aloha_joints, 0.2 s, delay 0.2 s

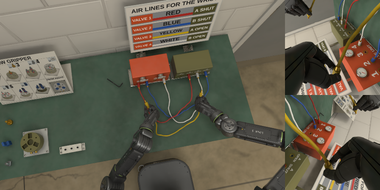R joints 100 64 -122 126 -2 -34 22, 550 -190 232, 87 -21 -45, 23 97 -1, 3, tips 13 28 104, 13 50 105, 6 37 53, -8 36 47, -18 35 43. L joints 25 22 -32 123 15 -63 -53, 553 71 233, 87 21 -45, -22 98 2, 3, tips 12 -28 104, 13 -49 106, 6 -38 52, -9 -36 47, -18 -35 43. Torso joints 841. Base. Camera 370 132 1263, 23 -4 -97, -19 -98 0
[0.428, 0.376, -0.559, 2.153, 0.258, -1.108, -0.925, 0.03, 0.012, -0.028, 0.104, 0.013, -0.049, 0.106, 0.006, -0.038, 0.052, -0.009, -0.036, 0.047, -0.018, -0.035, 0.043, 1.750, 1.109, -2.126, 2.194, -0.037, -0.590, 0.388, 0.04, 0.013, 0.028, 0.104, 0.013, 0.050, 0.105, 0.006, 0.037, 0.053, -0.008, 0.036, 0.047, -0.018, 0.035, 0.043, 0.841, 0.000, 0.000, 0.000]

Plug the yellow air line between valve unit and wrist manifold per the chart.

[0.467, 0.330, -0.688, 1.892, 0.371, -0.825, -1.061, 0.00, 0.017, -0.057, 0.091, 0.019, -0.020, 0.090, 0.006, -0.038, 0.052, -0.009, -0.036, 0.047, -0.018, -0.035, 0.043, 1.478, 1.028, -1.974, 1.966, -0.335, -0.338, 0.520, 0.00, 0.015, 0.046, 0.097, 0.016, 0.032, 0.098, 0.006, 0.037, 0.053, -0.009, 0.036, 0.047, -0.018, 0.034, 0.043, 0.841, 0.000, 0.000, 0.000]
